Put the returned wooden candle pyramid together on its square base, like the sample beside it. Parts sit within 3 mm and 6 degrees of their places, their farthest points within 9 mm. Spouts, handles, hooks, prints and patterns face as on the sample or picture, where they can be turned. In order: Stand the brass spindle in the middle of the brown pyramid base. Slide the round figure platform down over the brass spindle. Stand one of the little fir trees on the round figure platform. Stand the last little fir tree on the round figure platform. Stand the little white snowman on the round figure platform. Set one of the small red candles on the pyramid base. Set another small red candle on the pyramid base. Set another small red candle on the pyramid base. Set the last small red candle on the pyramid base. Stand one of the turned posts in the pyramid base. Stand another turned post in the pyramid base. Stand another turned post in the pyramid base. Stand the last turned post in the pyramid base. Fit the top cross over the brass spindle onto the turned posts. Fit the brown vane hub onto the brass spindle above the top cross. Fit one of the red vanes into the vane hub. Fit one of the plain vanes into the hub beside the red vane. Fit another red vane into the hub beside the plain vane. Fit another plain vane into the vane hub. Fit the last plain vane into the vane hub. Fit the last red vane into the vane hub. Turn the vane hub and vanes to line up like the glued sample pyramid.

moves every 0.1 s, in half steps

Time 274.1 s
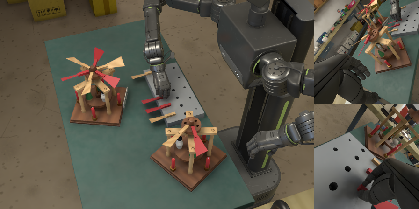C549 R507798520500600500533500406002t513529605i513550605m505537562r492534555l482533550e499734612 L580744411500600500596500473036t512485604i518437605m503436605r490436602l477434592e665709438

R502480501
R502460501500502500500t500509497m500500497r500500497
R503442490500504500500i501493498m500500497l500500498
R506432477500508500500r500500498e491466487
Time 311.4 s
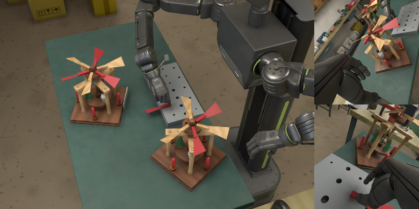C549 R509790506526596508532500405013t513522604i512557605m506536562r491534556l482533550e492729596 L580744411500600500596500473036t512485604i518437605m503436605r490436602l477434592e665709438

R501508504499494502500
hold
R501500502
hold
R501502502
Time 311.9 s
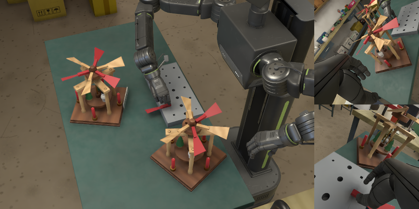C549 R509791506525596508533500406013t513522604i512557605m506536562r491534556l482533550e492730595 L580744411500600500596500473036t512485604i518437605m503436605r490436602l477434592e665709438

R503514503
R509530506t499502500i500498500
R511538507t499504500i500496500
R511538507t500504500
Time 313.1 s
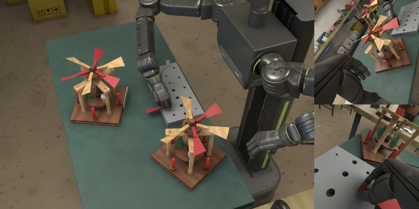C549 R511798507525596508533500406001t513529604i513549605m506536562r491534555l482533549e492734595 L580744411500600500596500473036t512485604i518437605m503436605r490436602l477434592e665709438

R499478502i501491497r500500497l501500498
R500456500499502502500m500500497l501500498e499472502
R501436488499506502500r500500498l501500498e496460499
R501426473500510500500m500500497r500500498e496456484
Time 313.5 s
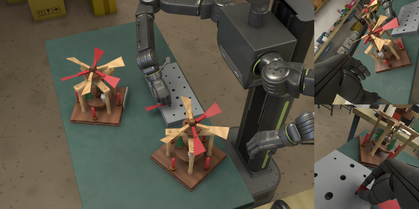C549 R510792507524597508532500405001t513529604i513549605m506537558r491534552l482533547e492730596 L580744411500600500596500473036t512485604i518437605m503436605r490436602l477434592e665709438

R497416448500518500500e492452467
R492410428500526500500m500500497r500500498l500500498e492440452
R492404413500532500500e493434438
R491402409498534499500e498428435
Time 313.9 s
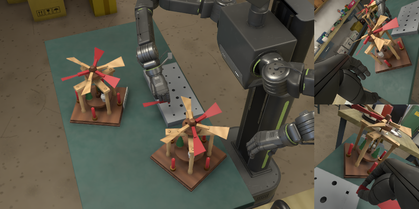C549 R509779497525597506521500402001t513529604i513549605m506537555r492534551l482533545e490720588 L580744411500600500596500473036t512485604i518437605m503436605r490436602l477434592e665709438

R493402409498534499500m500501498r500501498l500501499
R492402411498532501500
R492402411498532501500
R493402409498534501500
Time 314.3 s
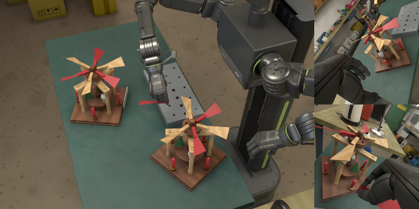C549 R507760479526597500499500400001t513529604i513549605m506538553r492535549l482534544e491708576 L580744411500600500596500473036t512485604i518437605m503436605r490436602l477434592e665709438

R499406407498534499500r500501498l500501499e528426423
R510412406498536501500
R540432409498536501500
R569456417498536501500
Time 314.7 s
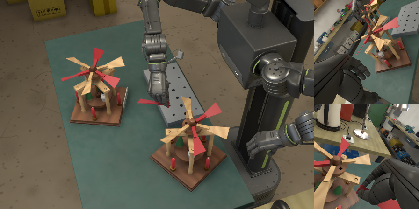C549 R508746464525597495480500402001t513529604i513549605m506538553r492536547l482535543e497695562 L580744411500600500596500473036t512485604i518437605m503436605r490436602l477434592e665709438

R584484431498532501500e568422421
R580508448498528501500
R556526469
R531536485
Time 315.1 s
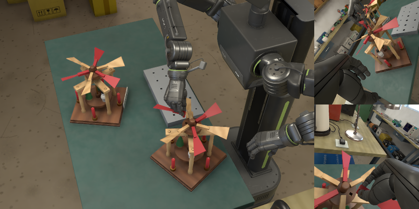C549 R522745451523597489462499408001t513529604i513549605m506538553r492536547l482535543e508684550 L580744411500600500596500473036t512485604i518437605m503436605r490436602l477434592e665709438

R511528497500504500500
hold
hold
hold
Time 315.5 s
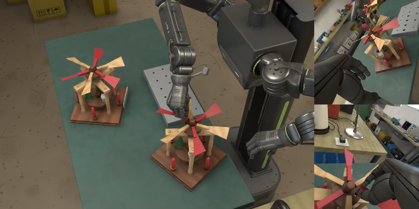C549 R523748450523597489460499408001t513529604i513549605m506538553r492536547l482535543e509683547 L580744411500600500596500473036t512485604i518437605m503436605r490436602l477434592e665709438

hold
R503506503499500504500
R503512503498502506500
R503510503498502506500
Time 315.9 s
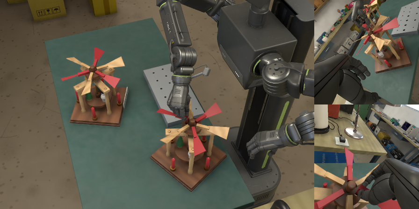C549 R523749450521597489460498408001t513529604i513549605m506538553r492536547l482535543e510682547 L580744411500600500596500473036t512485604i518437605m503436605r490436602l477434592e665709438

hold
hold
R501500504
hold
hold
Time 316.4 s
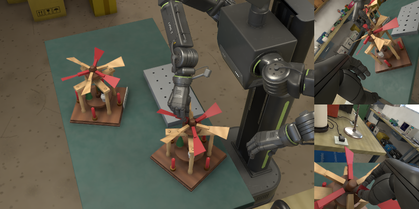C549 R523750450520597488459497409001t513529604i513549605m506538553r492536547l482535543e511682546 L580744411500600500596500473036t512485604i518437605m503436605r490436602l477434592e665709438

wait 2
R501502502499500502500t502512496i502489496
R501504502498500501500t502513496i502488496
R501508502i502488495e494508498
R499508504i502487495e487516501
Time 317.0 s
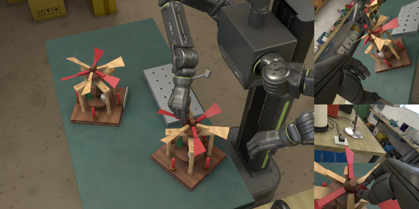C549 R524751450519597487459496409001t513530604i513548605m506538553r492536547l482535543e511682546 L580744411500600500596500473036t512485604i518437605m503436605r490436602l477434592e665709438

R499510504499502498500e485518500
R499510502
hold
R501502502
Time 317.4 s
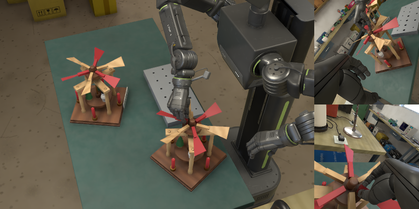C549 R523753450520597487459496409001t513530604i513548605m506538553r492536547l482535543e510684546 L580744411500600500596500473036t512485604i518437605m503436605r490436602l477434592e665709438

hold
hold
R501508502499496498500t502517494i503485494
R501516502497494497500t503527487i505475487m500500501r500500501l500500501
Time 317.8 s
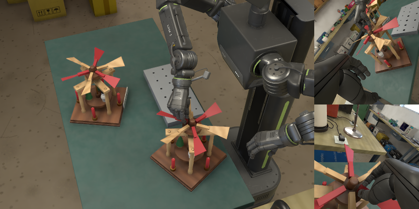C549 R523753450521597487459496409000t513530604i514548605m506538553r492536547l482535543e509684547 L580744411500600500596500473036t512485604i518437605m503436605r490436602l477434592e665709438

R501522502497494497500t505533482i507469481
R504522501i506468480m499500500
R504516501t505532482r500501499
Rm500500499l500500499
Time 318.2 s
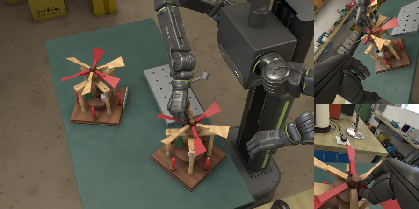C549 R523755450522597486461495408000t513531604i514548605m505538553r492536548l481535544e508686547 L580744412500600500596500473036t512485604i518437605m503436605r490436602l477434592e665709438

hold
hold
R501506502
R499500502t504524488i505474487
R499498502t501509497i501491497
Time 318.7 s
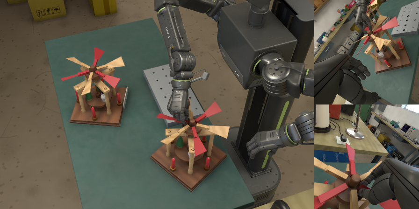C549 R523755450522597486461495408000t513531604i513549605m506538553r492537547l481535543e508686547 L580744411500600500596500473036t512485604i518437605m503436605r490436602l477434592e665709438

R499498502t500499500i500501500
R501498502t500499500i500501500
R501496504t500499500i500502500
R498482506t500498500i500502500
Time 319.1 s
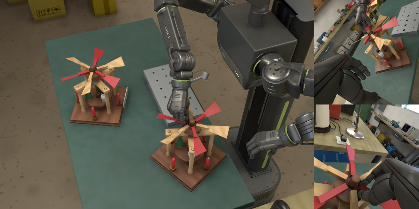C549 R523755450522597486461496408003t512529604i513551606m506538553r492537547l481535543e508686547 L580744411500600500596500473036t512485604i518437605m503436605r490436602l477434592e665709438

R496468507t501498500i500502500
R494460509
R492462508t501498500m500500502r500500501l500500501e500492515
R494472507t500498500m500499506r500498505l501498504
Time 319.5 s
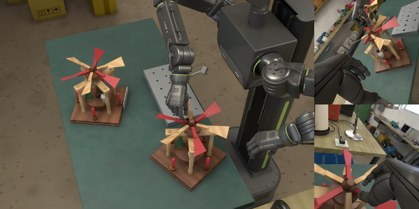C549 R522748451522597486461496408006t513527604i513553606m506538554r492536547l481535543e507685550 L580744411500600500596500473036t512485604i518437605m503436605r490436602l477434592e665709438

Rm500499504r500498504l500499503
Rm500498504r500498505l501498505
Rm500499503r500500503
Rr500501503l501499503
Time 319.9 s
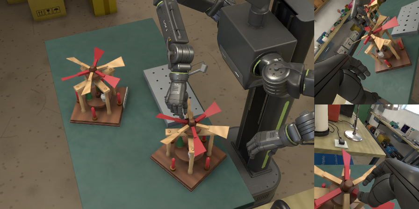C549 R522747451522597486461496408006t513526604i513553606m506535559r492534553l482533548e507685550 L580744411500600500596500473036t512485604i518437605m503436605r490436602l477434592e665709438

Rr500500502
Rm499500502l500500501
hold
R503500505r500499501
Rm500501501
hold
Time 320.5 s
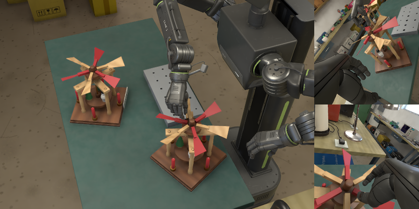C549 R522747452522597486461496408006t513526604i513553606m505536562r492534555l482533550e507685551 L580744411500600500596500473036t512485604i518437605m503436605r490436602l477434592e665709438

hold
Ri499501500
Rt500496501i499506501m500500504
Rt499485503i501517502m499504519
Rt500473501i504527500m498523536
Rt500470498i504526498m499544537
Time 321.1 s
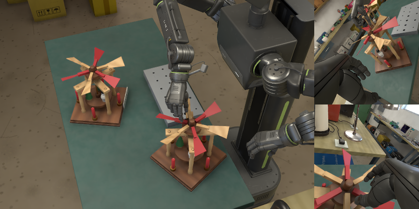C549 R522747452522597486461496408021t512517606i513564607m504537574r492533555l482533550e507684551 L580744411500600500596500473036t512485604i518437605m503436605r490436602l477434592e665709438

Rt501477497i506520497m501545524
Rm502534507
Rt500495499
hold
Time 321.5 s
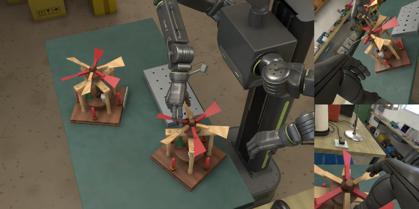C549 R522747452522597486461496408081t513490603i520589604m505587605r492533555l482533550e507684551 L580744411500600500596500473036t512485604i518437605m503436605r490436602l477434592e665709438

R501498502t500502501i500495501m500496500
R504494501t500508501i500489501m500490500
R509490498501500502500t500512501i500487500m500487500
R511488497503498505500t500511501i500489500m500488500
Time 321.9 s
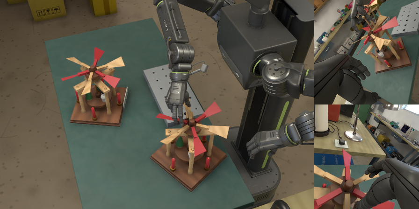C549 R522747451522597486461496408071t513495604i520578605m506580605r492533555l482533550e508684550 L580744411500600500596500473036t512485604i518437605m503436605r490436602l477434592e665709438

R513486497503498505500i500489500m500488500
R517486496504498507500t500504499i500487500m500488500
R520486495504498507500t500503498i500488500m500488500
R525488492506496510500t500507499i500488500m500488500
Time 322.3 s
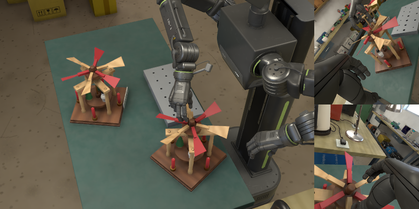C549 R525745450518598489463497407047t513504605i520564605m506565605r492533555l482533550e510682548 L580744411500600500596500473036t512485604i518437605m503436605r490436602l477434592e665709438

R529488491506496510500t500510500i500495500m500495500e514494477
R532488490506496510500t500512500i500496500m500495500e512498476
R532490490506496510500t500512500i500498500e510502476
R532496490506496510500t500502500i500497500e511504474
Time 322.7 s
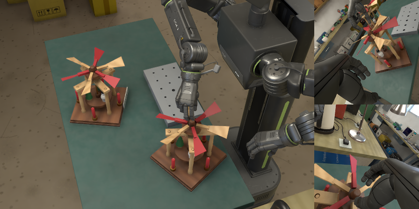C549 R529743448512599493465498406028t513517605i520557605m506557605r492533555l482533550e512682544 L580744411500600500596500473036t512485604i518437605m503436605r490436602l477434592e665709438

R529504491506496510500t501513497i499492498m499492498r500500498l500500499e511506472
R529508491504496509500t500503500i501500500m499500500r499500500l500500501e511508472
R527512491504496509500t500510498i500497499m500497499l501500500e511510472
R525512492504496509500t499498501i500504501m501504501r500500501l500500501e509512471
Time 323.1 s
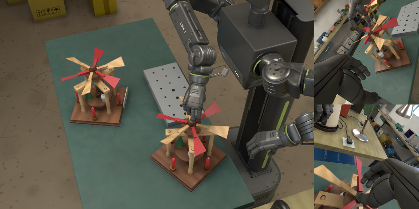C549 R534744446507600496467499405017t513524604i520554605m505554605r491533555l482533550e514683540 L580744411500600500596500473036t512485604i518437605m503436605r490436602l477434592e665709438

R522512493504498509500e507512475
R517510496502498507500i500503501m500503501e504514478
R515510498503498505500e499516481
R511510499503498505500e498516485
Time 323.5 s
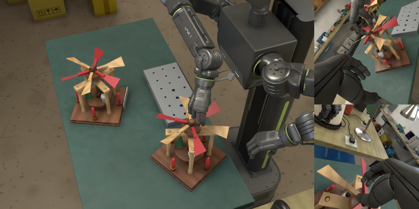C549 R537746445503600499469499405021t512522604i520556605m505556605r492533555l482533550e515685536 L580744411500600500596500473036t512485604i518437605m503436605r490436602l477434592e665709438

R511508499e498516485
Re499512489
R504502501
hold
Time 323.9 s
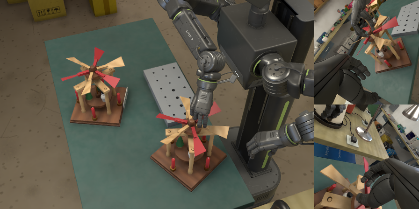C549 R538748444501600500469500405022t512522604i520556606m505557605r492533555l482533550e514687535 L580744411500600500596500473036t512485604i518437605m503436605r490436602l477434592e665709438

hold
hold
R501512504499500502500e491516494
R501524504t500503500i500496500m500497500e484532492
R499534504t500505500i500494500m500495500e480540489
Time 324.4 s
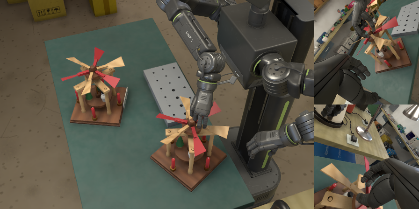C549 R538750445500600500469500405021t512522604i520556606m505556605r492533555l482533550e513689534 L580744411500600500596500473036t512485604i518437605m503436605r490436602l477434592e665709438

R499532502t500505500i500494500m500495500e484536490
R501522502t500505500i500494500m500495500e490522491
Rt500504500i500494500m500495500
Rt500504500i500493500m500495500
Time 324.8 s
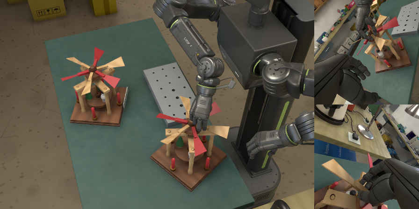C549 R538754444500600500469500405010t512527605i520550606m505551606r492533555l482533550e511694533 L580744411500600500596500473036t512485604i518437605m503436605r490436602l477434592e665709438

Rt500499500i500499499m500494500
Rt501506498i499496498m500498499
Rt502514495i498494497m500496497r500501498l501501498
Rt502521493i498491497m499494496r500500497
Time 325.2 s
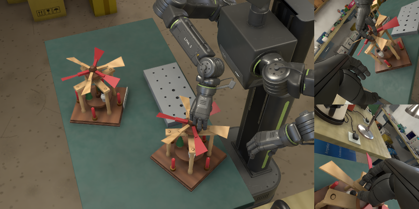C549 R538754445500600500469500405007t513527605i520547606m505548606r492534555l482533550e510694533 L580744411500600500596500473036t512485604i518437605m503436605r490436602l477434592e665709438

Rt502520493m499493496
R501498502500502500500i498490496m499492496r500500498l500500498
R499498502500508500500r500500498l500500498e502508492
R500498500500514500500r500500498e500512492
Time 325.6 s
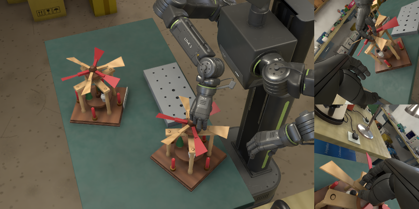C549 R538754445500600500468500405006t512529604i520547606m505548605r492534552l482533547e511694533 L580744411500600500596500473036t512485604i518437605m503436605r490436602l477434592e665709438

R500498500500518500500r500500498l500500498
R502498501500514500500e503510488
Rr500500498l500501498
hold
